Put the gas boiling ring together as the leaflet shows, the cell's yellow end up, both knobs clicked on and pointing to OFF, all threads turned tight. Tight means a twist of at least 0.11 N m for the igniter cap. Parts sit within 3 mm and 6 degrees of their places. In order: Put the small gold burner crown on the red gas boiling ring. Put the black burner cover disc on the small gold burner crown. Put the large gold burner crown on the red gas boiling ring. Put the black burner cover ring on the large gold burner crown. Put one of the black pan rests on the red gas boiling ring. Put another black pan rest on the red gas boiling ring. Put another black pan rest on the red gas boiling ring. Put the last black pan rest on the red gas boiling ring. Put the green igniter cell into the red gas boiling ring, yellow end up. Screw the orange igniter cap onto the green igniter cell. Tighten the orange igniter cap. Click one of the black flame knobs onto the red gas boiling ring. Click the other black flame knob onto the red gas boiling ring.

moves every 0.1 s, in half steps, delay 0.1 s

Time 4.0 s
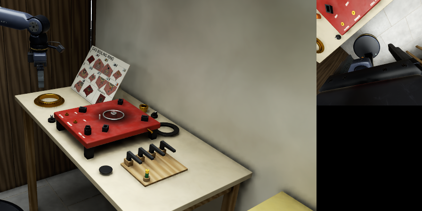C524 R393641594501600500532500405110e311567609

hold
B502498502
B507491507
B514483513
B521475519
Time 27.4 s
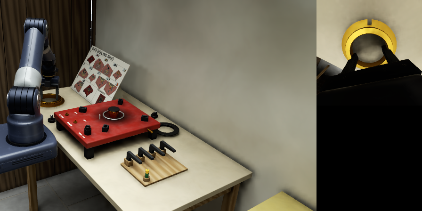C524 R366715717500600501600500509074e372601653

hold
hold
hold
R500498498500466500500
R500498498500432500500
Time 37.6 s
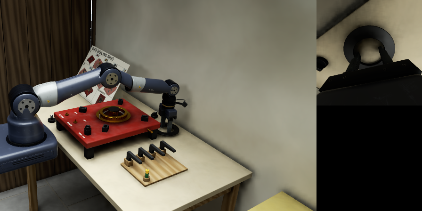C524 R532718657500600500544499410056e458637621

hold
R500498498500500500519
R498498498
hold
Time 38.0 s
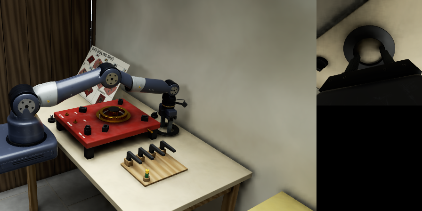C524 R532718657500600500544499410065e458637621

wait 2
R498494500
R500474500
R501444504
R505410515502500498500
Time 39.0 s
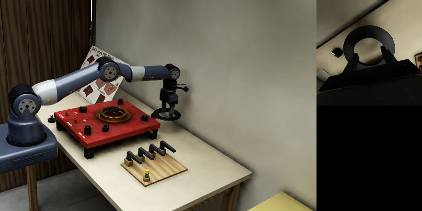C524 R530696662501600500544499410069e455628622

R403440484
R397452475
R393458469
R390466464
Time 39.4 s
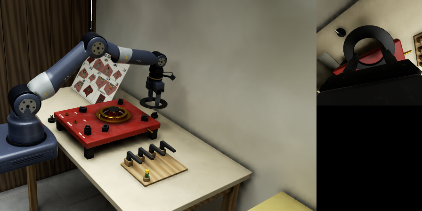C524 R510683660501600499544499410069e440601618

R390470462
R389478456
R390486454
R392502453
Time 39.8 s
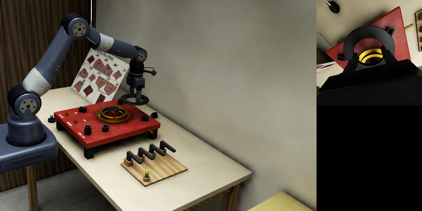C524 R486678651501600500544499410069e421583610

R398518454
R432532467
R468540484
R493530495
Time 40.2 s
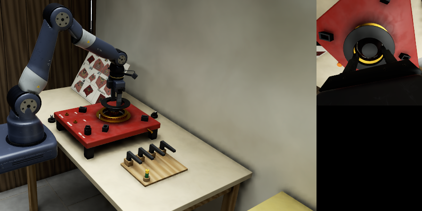C524 R466682643501600500544499410069e409575603

R500510498
hold
hold
hold
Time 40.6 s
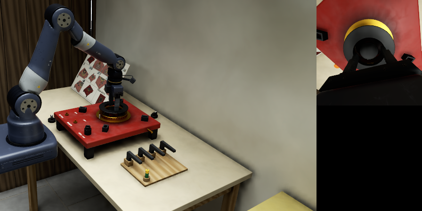C524 R465686642500600499544499410069e410576604

R500504498502500500500
R500512500
R500520500
R500522498
R500514498
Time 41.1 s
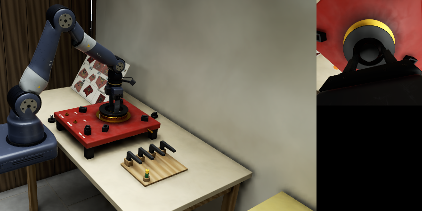C524 R465690642500600500544500410069e412577605

hold
hold
R500498498502500498491
hold
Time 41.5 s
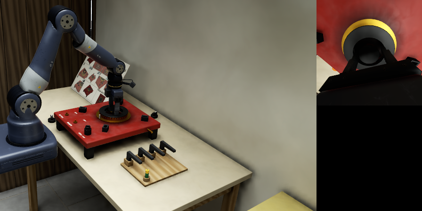C524 R465692642500600500544500410069e413577606

R500498498500500500500
hold
R498494498
R498472498500498500500
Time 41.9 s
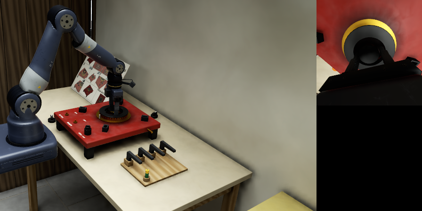C524 R465692642501600500544500410060e412577606

R507450492500492500475
R539444471500470502500
R569452447500446502500
R586474433500432502500
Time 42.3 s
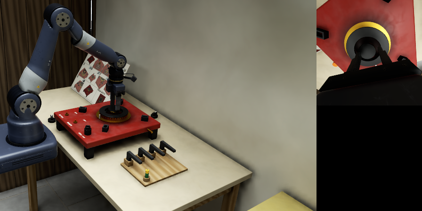C524 R471681638500600500558500418044e411575601

R591492428500424500500
R595504429502420500500
R594506429502418500500
R595506427502416500500
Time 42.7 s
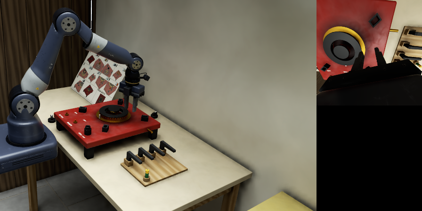C524 R488680625500600501590501456035e420579598

R593506427502416500500
R595508427502418498500
R594512429502422498500
R590526432502428498500
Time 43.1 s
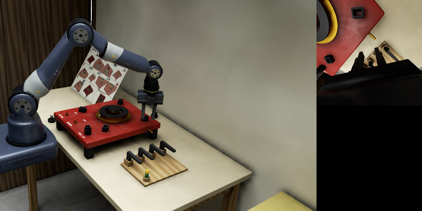C524 R512681607499600502597501524035e438590591

R581542438502436498500
R546548464502458498500
R516544488500480498500
R502526500500492498500
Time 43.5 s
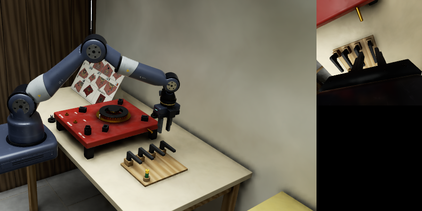C524 R525689596498600503581500559035e448600588

R498508500500498498500
hold
hold
R498522500
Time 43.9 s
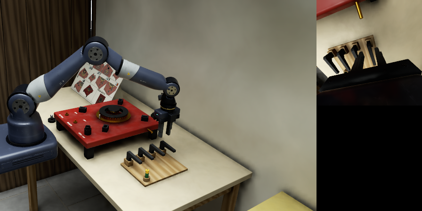C524 R526693596499600502579499562035e449601588

R498542500
R498546500
R498538500
R498536500
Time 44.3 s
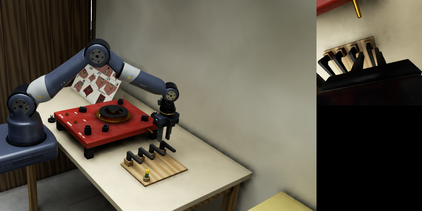C524 R526700596499600502579500561035e451604588

R498534500
R498518498
R498504498
hold
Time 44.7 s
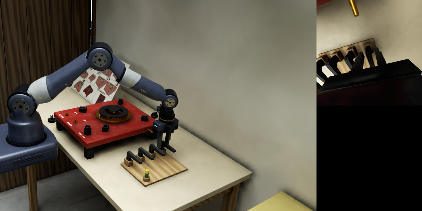C524 R526707596499600502579500561035e453606588

R498498500500500500466
hold
hold
hold
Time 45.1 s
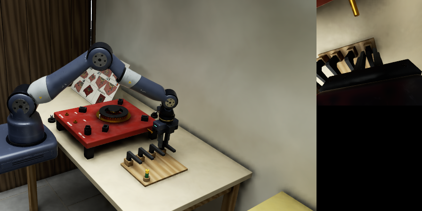C524 R526707596499600502579500561015e453606588

hold
hold
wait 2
R498484500
R498464500
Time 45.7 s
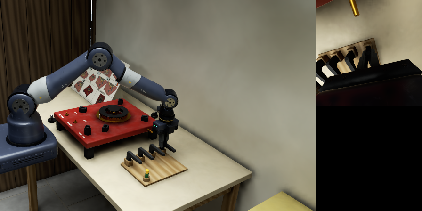C524 R526707596499600502579500561012e453606588

R496432503500504500500
R490410510500510500500
R476400534498514498500
R460404555498518498500
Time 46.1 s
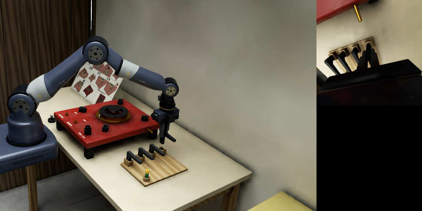C524 R525691598499600502582500557012e449601589

R448422574500522500500
R440438586500524500500
R436454593498524500500
R432464596498524500500
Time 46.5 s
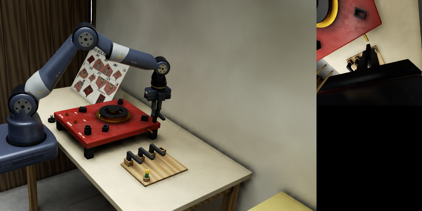C524 R511675618500600501591500541012e434588597

R431472598500526500500
R431476598500526500500
R431480598500526500500
R429482601500526500500
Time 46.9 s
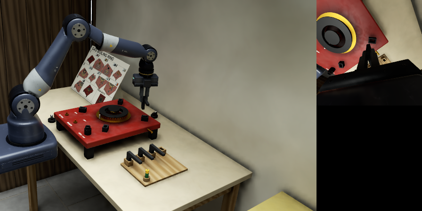C524 R496670640501600500598499522012e424583605

R431482600500526500500
R433484598500526500500
R431488600500524500500
R433498598500522500500
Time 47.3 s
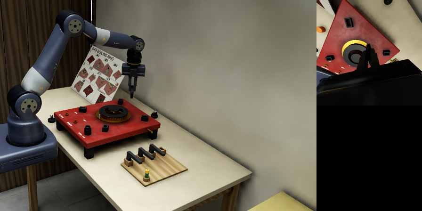C524 R483667660501600500600499504012e419582611

R436520593502522500500
R443544581502520500500
R465554548500512500500
R485550517500506500500
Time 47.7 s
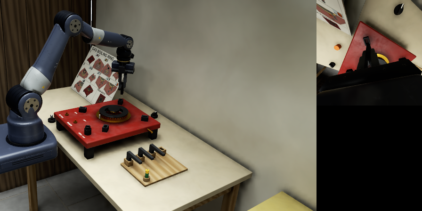C524 R470675680501600500599499489012e416585622

R498528498
R501508496
R501498496
hold
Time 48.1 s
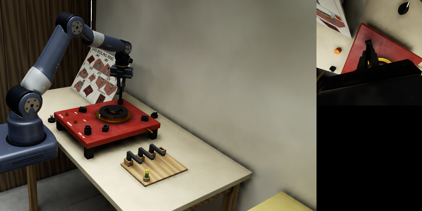C524 R470679680501600500599499488012e416586623

hold
hold
hold
R499498496
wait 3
R500500498
R502506498
R500516498
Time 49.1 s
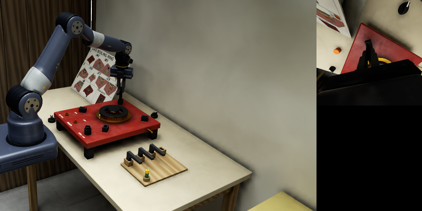C524 R470680680501600500599499488012e417587623

R499524496
R499528496
R500526498
R500514498
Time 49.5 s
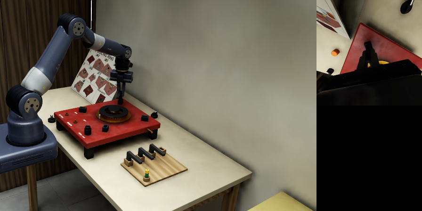C524 R470685680501600500599499488012e418588624

R500502498
hold
hold
R500500498500500500514
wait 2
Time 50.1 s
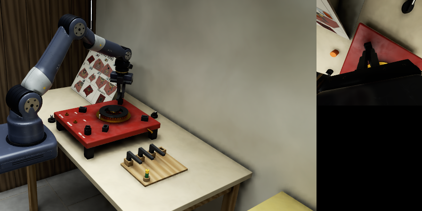C524 R470687680501600500599499488017e419589625

hold
R498484498
R499458496
R510440478500496500508
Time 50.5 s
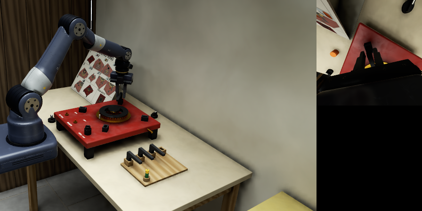C524 R470684680501600500599499488026e417587624

R527438441500488500500
R541454412500482500500
R547478394500478502500
R550496389500476502500
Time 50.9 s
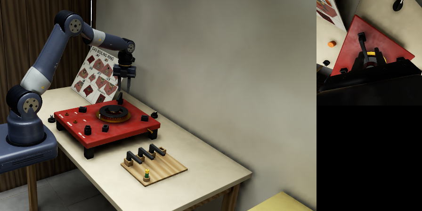C524 R476673666501600500600499498034e417582614

R554502387500474500500
R554504385500472500500
R552506387500472500500
R552504389500472500500
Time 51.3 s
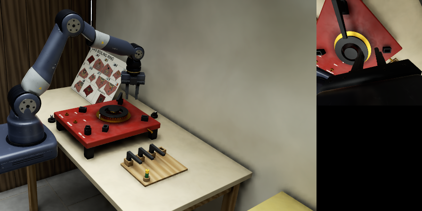C524 R488674642500600501598500518034e421580603

R552504387500472500500
R552506387500472500500
R552506387500472500500
R551510391500472500500
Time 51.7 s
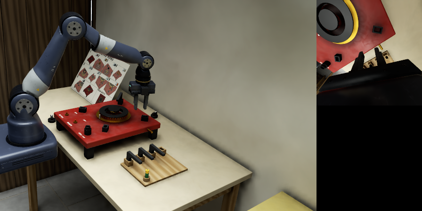C524 R499675620499600502593500536034e425581596

R552516389502474500500
R548532396500476500500
R544554407500478498500
R531564432500482498500
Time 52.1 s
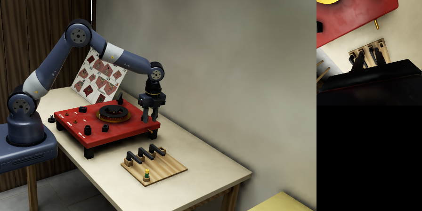C524 R510680596499600502584500554034e434586587

R513562467500490500500
R503542493
R500520500500498498500
hold
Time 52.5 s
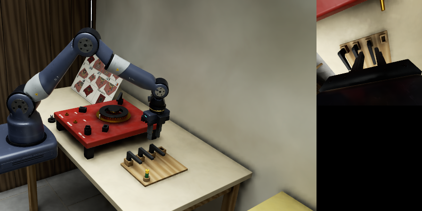C524 R514692586498600502579500561034e441592583

hold
hold
hold
R496498501
R496498503
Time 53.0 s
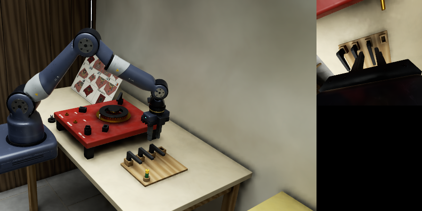C524 R514693587499600502579499562034e441592583

hold
hold
hold
R498522500500502500500
R498544500500502502500
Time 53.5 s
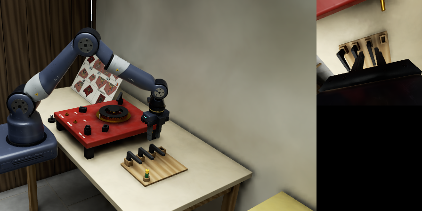C524 R514693587499600502579499562034e442593584

R498548500
R500538498
R498534498
R498532498
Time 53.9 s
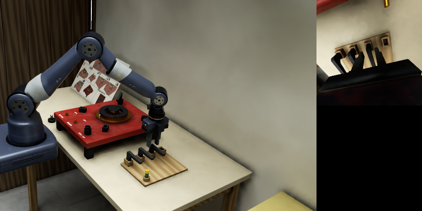C524 R514702587498600502579500561034e445596584

R498518500
R498506500
hold
R500498500500500500466
